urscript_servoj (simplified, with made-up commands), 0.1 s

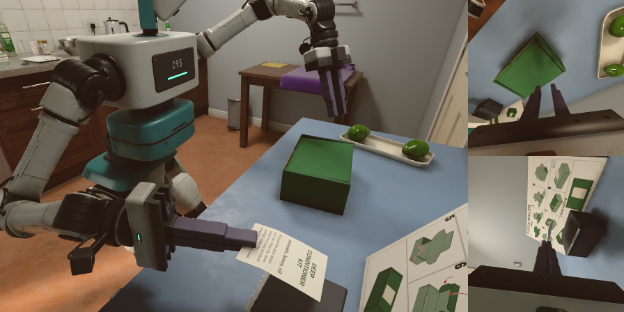R joints -18 37 31 119 -97 31 -124, 522 -408 148, 97 25 -3, -3 -1 -100, 0. L joints 128 24 -121 82 -60 59 15, 593 82 196, 35 -24 -91, 55 83 -1, 26. Torso joints 258. Base. Camera 611 -674 438, -34 81 -48, 92 39 1
right: servoj([-0.3074, 0.6545, 0.5445, 2.0805, -1.7012, 0.5452, -2.1579])
right: rq_move(255)
left: servoj([2.2332, 0.4150, -2.1118, 1.4330, -1.0472, 1.0280, 0.2648])
left: rq_move(203)
set_torso([0.258])
set_base([0.000, 0.000, 0.0000])

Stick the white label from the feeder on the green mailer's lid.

right: servoj([-0.3054, 0.6619, 0.5492, 2.0819, -1.6993, 0.5515, -2.1482])
set_base([0.000, 0.000, 0.0001])
